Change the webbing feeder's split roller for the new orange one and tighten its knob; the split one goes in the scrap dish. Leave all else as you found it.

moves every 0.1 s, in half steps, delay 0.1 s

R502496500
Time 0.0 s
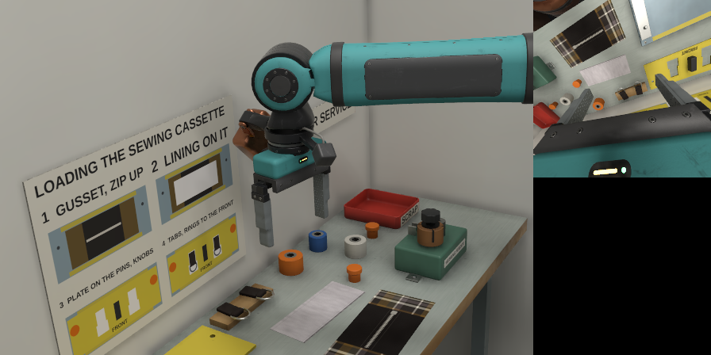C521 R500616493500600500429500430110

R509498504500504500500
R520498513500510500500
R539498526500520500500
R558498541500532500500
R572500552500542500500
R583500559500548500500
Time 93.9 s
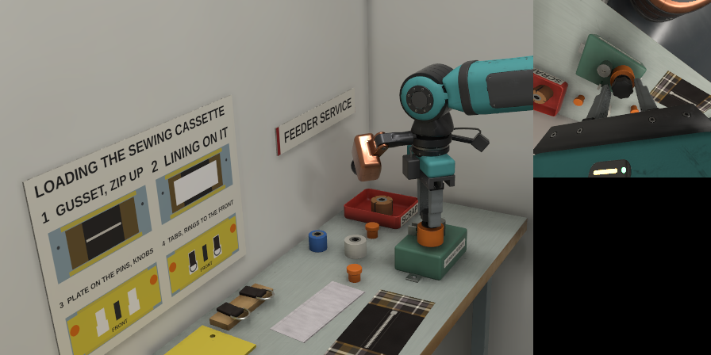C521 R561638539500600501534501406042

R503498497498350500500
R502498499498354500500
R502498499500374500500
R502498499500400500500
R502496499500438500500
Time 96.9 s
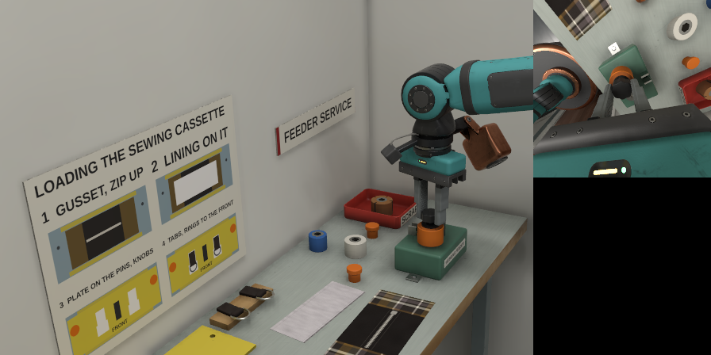C521 R562638539500600500453500588031

R502498500502548500500
hold
hold
hold
hold
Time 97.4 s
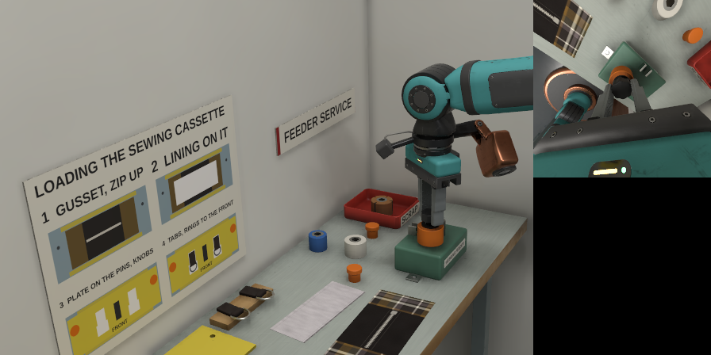C521 R562638539500600500470500596031

R502498499500500500500
hold
hold
hold
R502498499500500500521
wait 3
R500496500
R500486500500504500500
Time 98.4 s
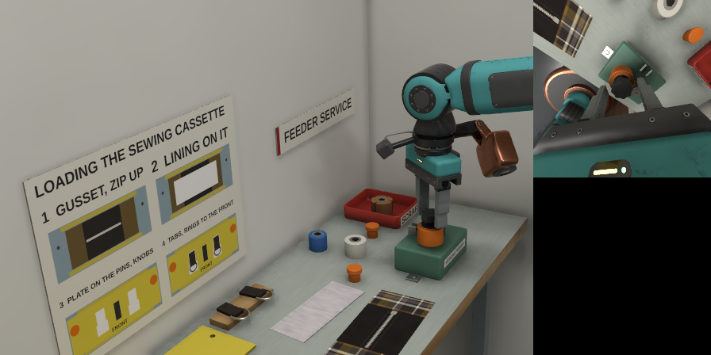C521 R562638539500600500470500596052

R500472500500506500540
R500446498500506500540
R502420499500502500540
R502402499500500502533
R502398499
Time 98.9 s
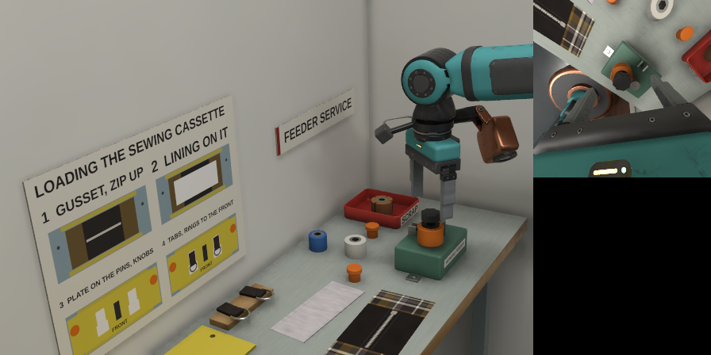C521 R562627539500600500473500596110

R502412499
R500432500
R500458500
hold
hold
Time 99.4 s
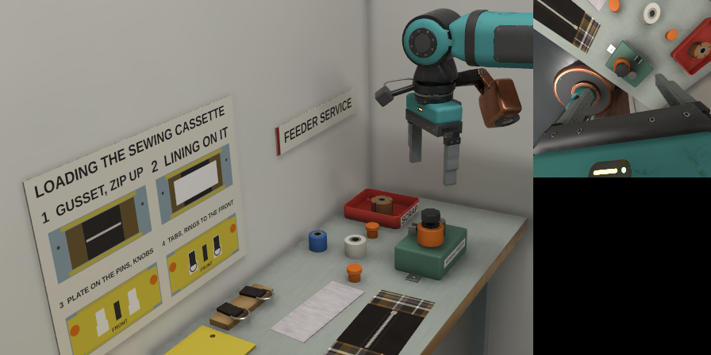C521 R562615540499600500473500596110

R502496499
hold
hold
hold
hold
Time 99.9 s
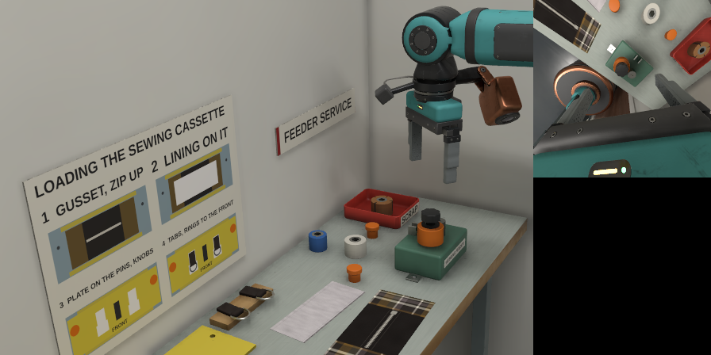C521 R562614540499600500473500596110

hold
hold
hold
hold
hold
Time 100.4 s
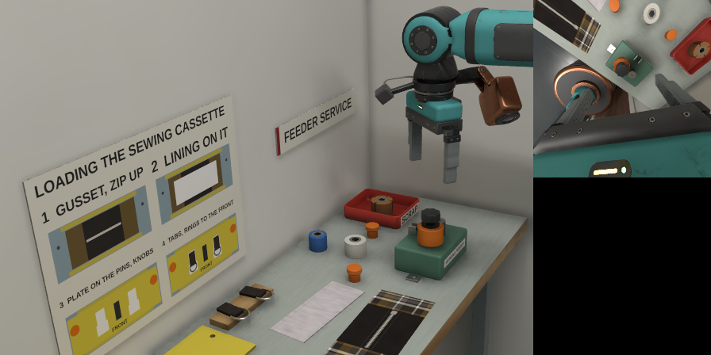C521 R562614540499600500473500596110

done
